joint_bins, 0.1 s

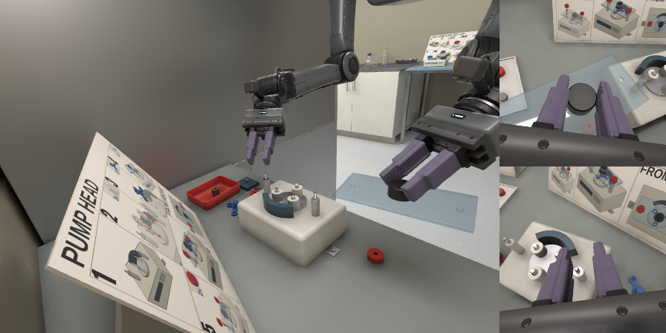R joints 9 -10 5 86 -29 -44 171, 619 -79 977, 69 43 -58, 52 -85 0, 26. L joints 12 -12 30 92 -52 -51 172, 605 213 1003, 73 -38 -57, -47 -88 0, 33. Torso joints 583. Base. Camera 963 338 1199, -55 -73 -41, -76 64 -12

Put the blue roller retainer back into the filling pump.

129 124 136 123 136 132 119 72 128 128 128 128 127 128 128 66 128 128 128 128
